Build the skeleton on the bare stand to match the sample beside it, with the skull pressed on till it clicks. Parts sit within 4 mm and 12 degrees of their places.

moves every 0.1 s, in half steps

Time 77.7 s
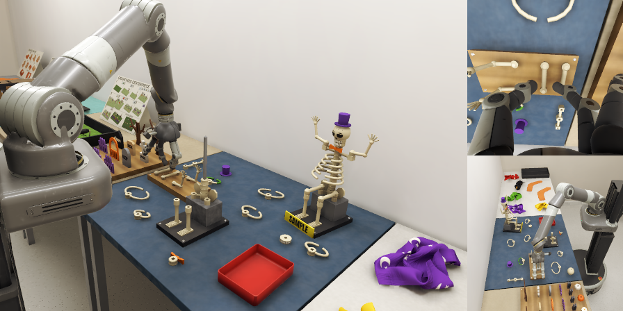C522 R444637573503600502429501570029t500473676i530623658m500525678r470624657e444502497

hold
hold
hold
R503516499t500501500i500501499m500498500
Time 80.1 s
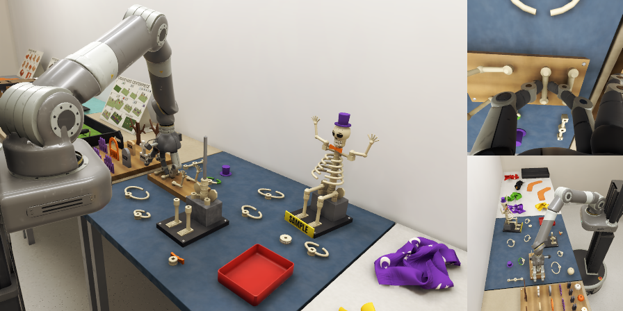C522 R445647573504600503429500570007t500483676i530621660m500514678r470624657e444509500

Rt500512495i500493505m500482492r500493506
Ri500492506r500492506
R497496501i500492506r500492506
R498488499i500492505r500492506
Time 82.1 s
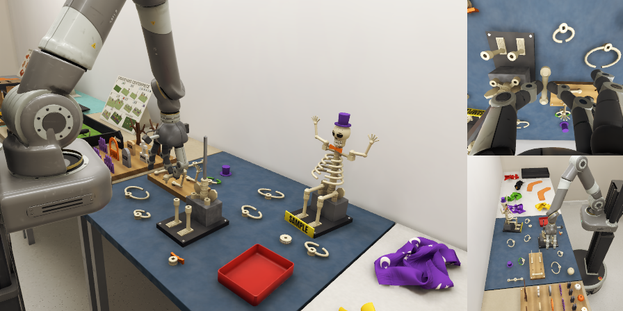C522 R461619511504600504430500572005t500484676i530595676m500512678r470595676e448467455

R552496421
R539506435
R523520462
R508528489
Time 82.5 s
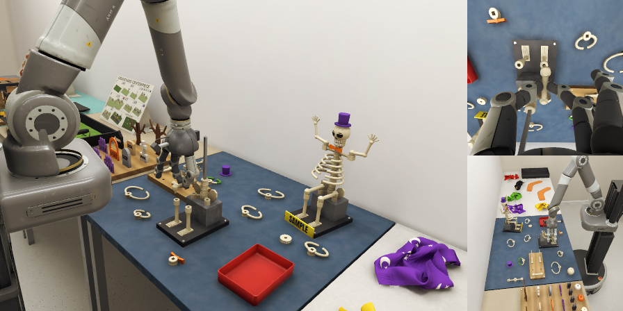C522 R470620497503600503431499572005t500484676i530595676m500513678r470595676e451465448

R502520501
hold
R498500499
hold
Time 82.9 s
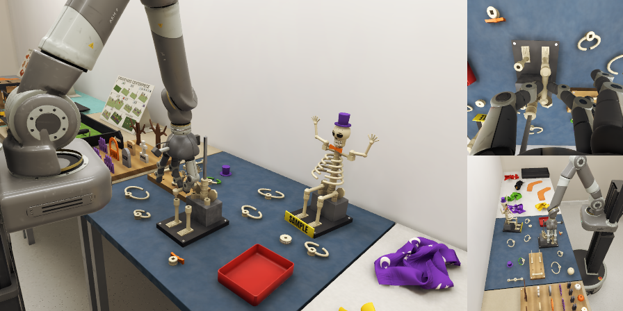C522 R470623497503600503431500572005t500484676i530595676m500513678r470595676e452467450

hold
R502502501
R503504499498500499500
R502506501
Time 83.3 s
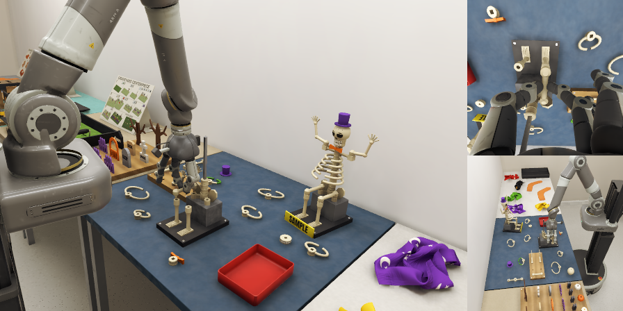C522 R470623497503600503431500572005t500484676i530595676m500513678r470595676e452467451

R500510500
R500510500
R500510500
R500510500
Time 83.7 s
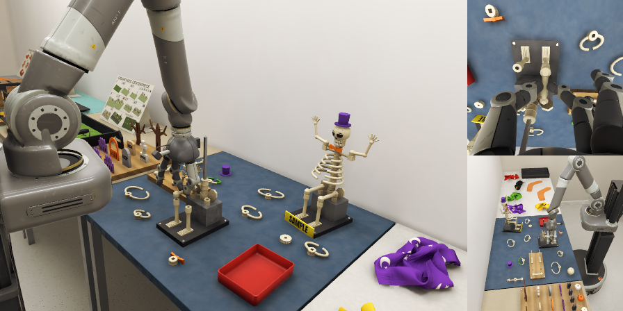C522 R470626497503600502431501572005t500484676i530595676m500513678r470595676e453468453

R500510500
R500510500
R500510500
hold
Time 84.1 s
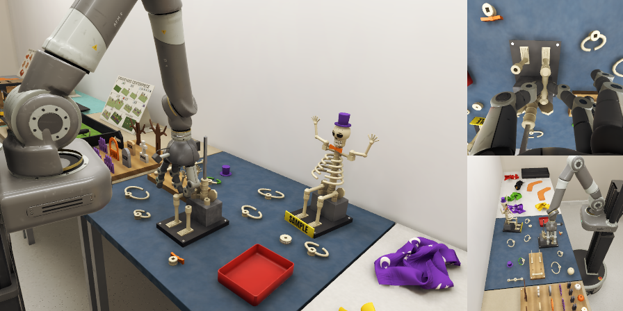C522 R470628497503600502431501572005t500484676i530595676m500513678r470595676e454470455

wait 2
Rt500508497m500487495
Rt500503499m500496499
Rt500499500m500501500
Rt500498500m500502500
Rt500497500m500503500
Rt500496500m500504500
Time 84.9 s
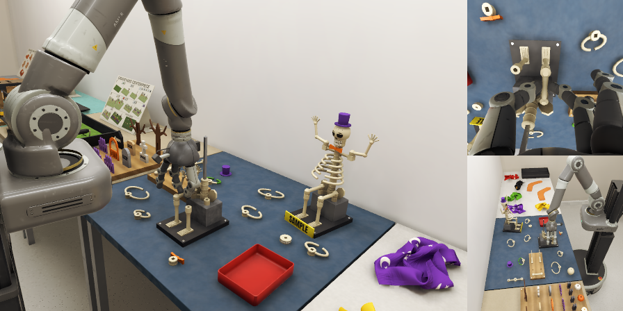C522 R470628497504600502431501572011t500482676i530595676m500516678r470595676e454470455

Rt500492500i500515492m500508500r500514493
Rt500494500i500519489m500506500r500520489
Ri500519489r500522486
Ri500516489r500515489
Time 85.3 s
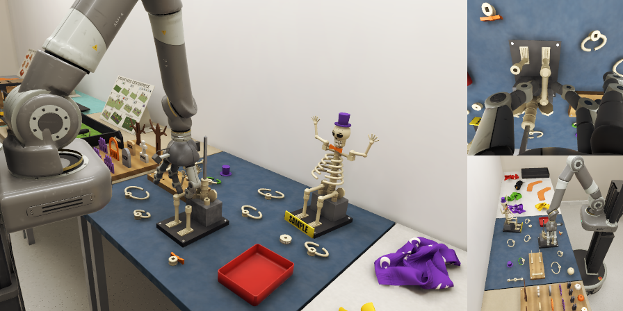C522 R470628497503600502431501572023t500476676i530615665m500522678r470616664e454470455

Ri500511491r500511492
hold
R500496500i500505496r500504497
R498476504498504499500i500503497r500502498
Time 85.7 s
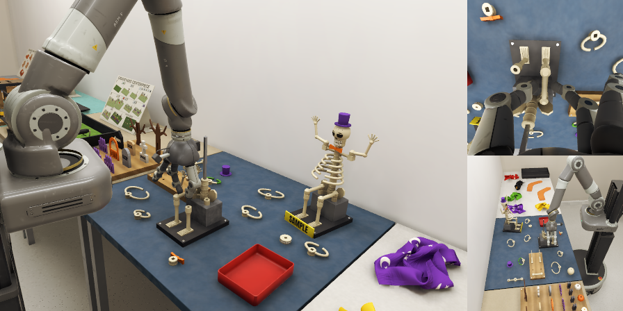C522 R470627497503600502431501573024t500475676i530620661m500522678r470624657e454469455

R494456511498514499500
R486454531500532500500i500505496
R478464549499550502500i500505496
R477480556499556502500r500503497
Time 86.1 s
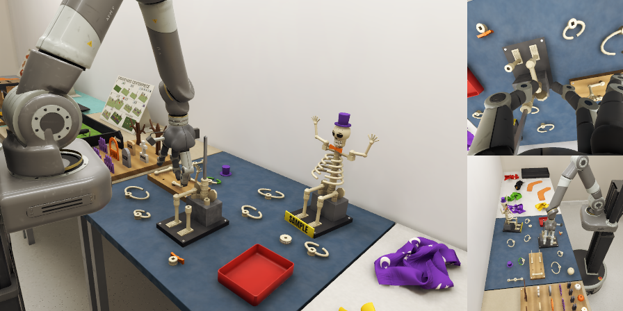C522 R467618505504600500455501589024t500475676i530622659m500522678r470620661e448466453

R478490554499556502500i500504496r500503497
R479498552501556503500i500502498r500503497
R479502552502556501500r500503497
R479504552500556500500r500503497
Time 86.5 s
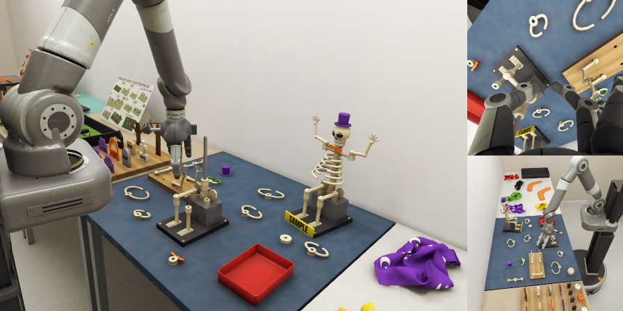C522 R462618517503600499498501600024t500475676i530625657m500522678r470618663e443468461

R478506549502556501500r500503497
R480508550502556501500r500503497
R480508550502556501500r500504496
R477508551502556501500
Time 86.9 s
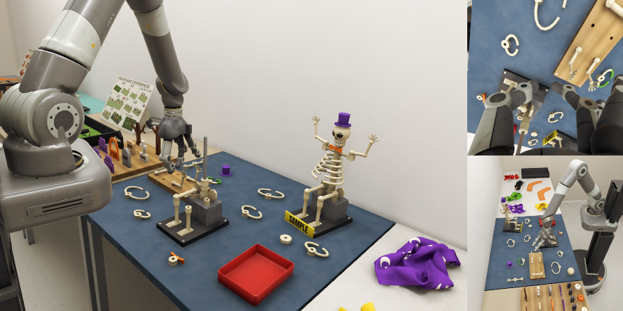C522 R457620528501600498541501591024t500475676i530625657m500522678r470615665e439472470

R478510549502556501500r500506495
R480508550502554501500
R478508549504554502500
R478510549504556500500r500505496
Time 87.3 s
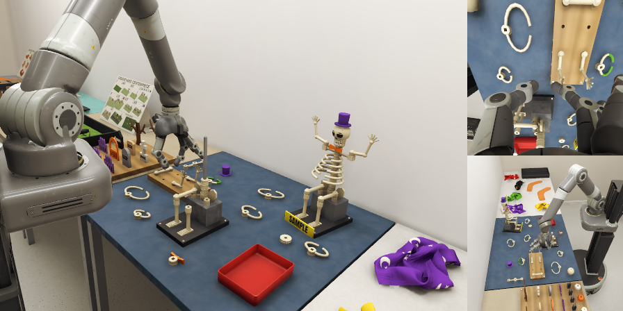C522 R453622540500600499576501565024t500475676i530625657m500522678r470618663e435476478

R478510549503556499500r500505496
R479508552502556501500r500505496
R480510550503556499500r500504496
R479510548503556499500r500503497
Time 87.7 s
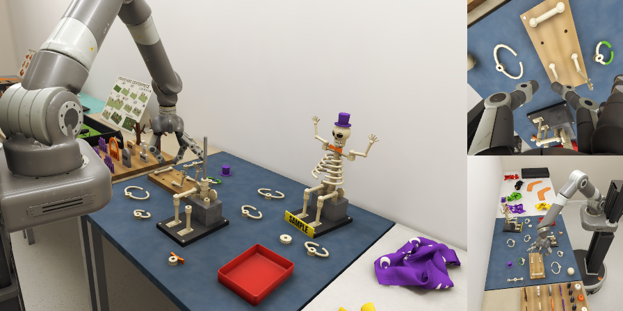C522 R448624551500600500597500526024t500475676i530625657m500522678r470623659e428482486

R476510549504556500500
R477510551504556500500
R480512550503554499500
R480512550503556499500
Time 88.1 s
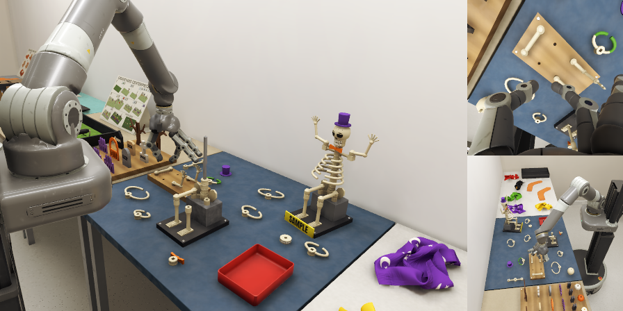C522 R443627562501600502598500482024t500475676i530625657m500522678r470625657e420488493

R478512549503556499500
R477512551504556497500
R476516553502554496500
R474526557501550498500
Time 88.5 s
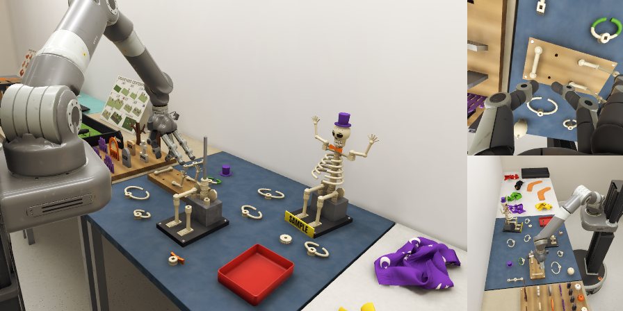C522 R438630574503600502581499442024t500475676i530625657m500522678r470625657e411497500

R475536555503542499500
R486542534503524499500
R496538512503508499500
R500522500
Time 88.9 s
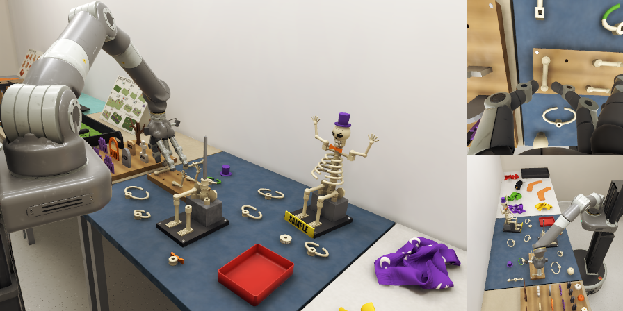C522 R435638581504600502571499430024t500475676i530625657m500522678r470625657e407508506

R501506498
hold
hold
R504514500
